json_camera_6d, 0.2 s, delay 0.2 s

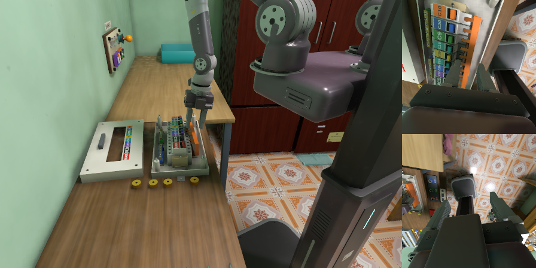R 335 -415 953, -2 86 52, 89 -22 40, 94. L -23 -36 862, -16 87 47, 97 5 23, 38. Base. Camera 502, 2 -86 -52
{"right": {"position": [0.335, -0.415, 0.953], "rotation": [-0.460, -0.466, 0.756, 0.888, -0.224, 0.403], "gripper": 0.094}, "left": {"position": [-0.023, -0.036, 0.862], "rotation": [-0.178, -0.492, 0.852, 0.971, 0.052, 0.233], "gripper": 0.038}, "base": [0.000, 0.000, 0.000]}

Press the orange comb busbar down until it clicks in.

{"right": {"position": [0.335, -0.415, 0.953], "rotation": [-0.460, -0.467, 0.755, 0.888, -0.223, 0.403], "gripper": 0.094}, "left": {"position": [-0.004, -0.021, 0.841], "rotation": [-0.142, -0.504, 0.852, 0.988, -0.017, 0.155], "gripper": 0.000}, "base": [0.000, 0.000, 0.000]}
